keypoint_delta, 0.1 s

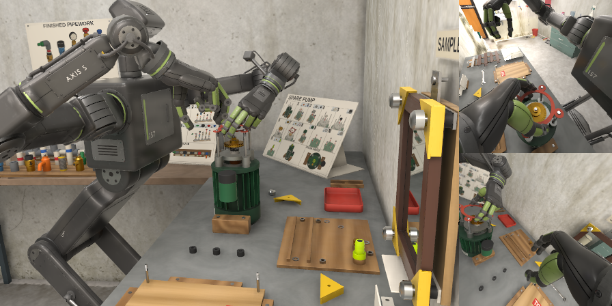R -60 143 826, 10 97 23, 96 -15 23, 43, tips 15 18 124, 24 75 125, 6 76 126, -10 40 66, -22 40 60. L 1 221 1116, -52 82 24, 36 -4 93, 75, tips 16 -3 124, 24 -98 125, 6 -89 125, -10 -43 56, -22 -42 51. Base. Camera 487, -1 25 97, 100 5 0

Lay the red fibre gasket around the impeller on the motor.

R500500500504499501496501499t500500500i500500500r500500500l500500500 L499499499496503485507501513t502482500i499515502m500502501r500500501l501501501 B500500500
